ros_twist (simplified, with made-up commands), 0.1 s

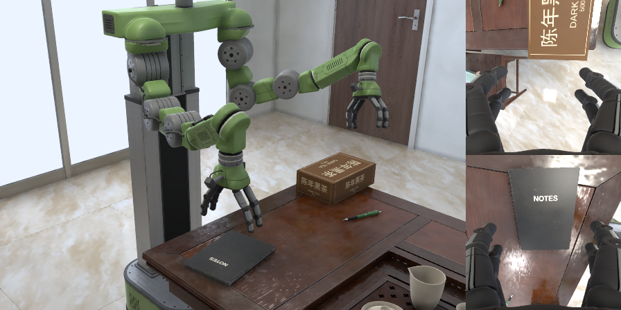R 638 -349 126, 0 0 -100, -99 -17 0, 126, tips 18 -74 147, 18 74 147, -18 74 147, -18 -74 147. L 560 370 189, 25 -26 -93, -97 0 -26, 100, tips 18 58 147, 18 -58 147, -18 -58 147, -18 58 147. Camera 1508 -1163 769, -68 64 -37, 69 73 0

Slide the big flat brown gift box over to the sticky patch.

right_twist: {linear: {x: -0.001, y: 0.003, z: -0.084}, angular: {x: 0.00, y: 0.00, z: 0.00}}
right_gripper: {position: 0.126}
right_thumb: {thumb_x: 0.000, thumb_y: 0.000, thumb_z: 0.000}
right_index: {index_x: 0.000, index_y: 0.000, index_z: 0.000}
right_middle: {middle_x: 0.000, middle_y: 0.000, middle_z: 0.000}
right_ring: {ring_x: 0.000, ring_y: 0.000, ring_z: 0.000}
left_twist: {linear: {x: -0.001, y: -0.001, z: -0.085}, angular: {x: 0.00, y: 0.00, z: 0.00}}
left_gripper: {position: 0.100}
left_thumb: {thumb_x: 0.000, thumb_y: 0.000, thumb_z: 0.000}
left_index: {index_x: 0.000, index_y: 0.000, index_z: 0.000}
left_middle: {middle_x: 0.000, middle_y: 0.000, middle_z: 0.000}
left_ring: {ring_x: 0.000, ring_y: 0.000, ring_z: 0.000}
